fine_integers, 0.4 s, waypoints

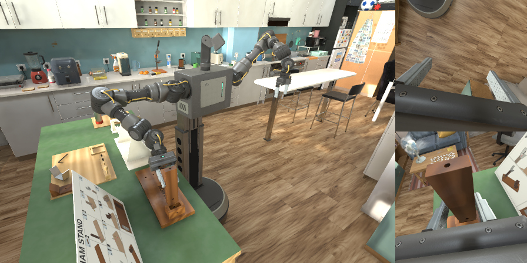R 471 -558 1056, 84 -17 -51, -20 -98 0, 49. L 345 454 1190, 0 0 -100, 0 100 0, 110. Base. Camera 1024 -885 1638, -67 57 -48, 64 77 1
47071,-55828,105645,26367,-2690,14939,4950,34491,45351,118988,-3,-31409,5,11000,0,0,0

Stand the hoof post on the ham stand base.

47729,-55092,105113,26384,-2238,15269,3955,34412,45402,118984,-2,-31415,5,11000,-1,1,2
